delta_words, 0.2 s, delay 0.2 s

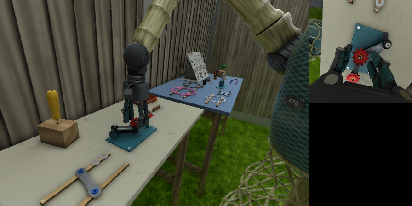R -55 286 530, 0 100 0, -86 0 52, 54. Camera 369, 2 38 93, 100 -6 0

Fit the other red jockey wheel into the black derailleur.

R right 1 up 12 tipaway 0
